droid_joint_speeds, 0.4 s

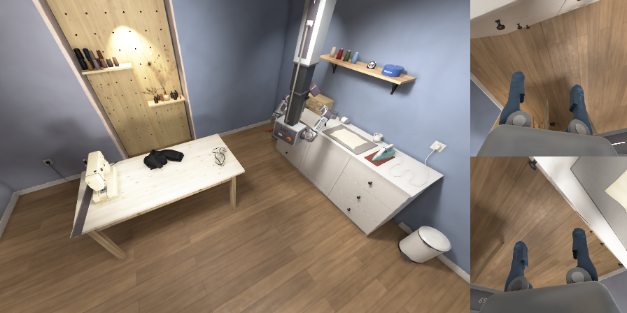R joints 141 7 39 79 59 -57 -71, 441 -150 153, 0 0 -100, 70 -71 0, 72. L joints 144 6 33 82 49 -59 -65, 440 150 153, 0 0 -100, -71 -70 0, 72. Torso joints 399. Base. Camera -1514 -841 1303, 49 55 -68, 75 -66 0

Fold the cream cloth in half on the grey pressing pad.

[0.00, 0.01, 0.00, 0.01, 0.00, 0.00, 0.00, 0.01, 0.00, 0.00, 0.01, 0.01, 0.00, 0.00, 0.00, 0.00, 0.000, 0.085, -0.260, -0.236]
